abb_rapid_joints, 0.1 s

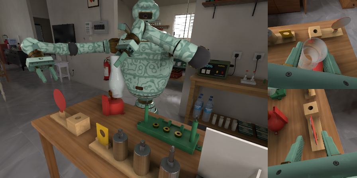R joints 90 54 -72 68 -85 93 -96, 605 -297 1005, 14 70 -70, 98 -20 0, 42. L joints 95 25 -65 121 94 -111 -90, 503 11 1093, 60 -34 -72, -54 -84 -6, 43. Torso joints 271. Base. Camera 1016 337 1196, -86 -38 -35, -41 91 2
T_ROB_R: MoveAbsJ [90.3,54.1,-72.2,68.2,-85.0,93.0,-95.6], vmax, fine, tool0;
T_ROB_R: g_MoveTo 42.1;
T_ROB_L: MoveAbsJ [94.6,24.9,-64.9,121.3,93.9,-111.4,-89.9], vmax, fine, tool0;
T_ROB_L: g_MoveTo 43.5;
Set_torso [270.8];
Set_base [0.0,0.0,0.0];

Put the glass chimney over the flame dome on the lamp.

T_ROB_L: MoveAbsJ [96.4,20.7,-63.0,124.2,98.3,-111.7,-93.0], vmax, fine, tool0;
T_ROB_L: g_MoveTo 35.5;
Set_base [0.0,-0.1,0.0];
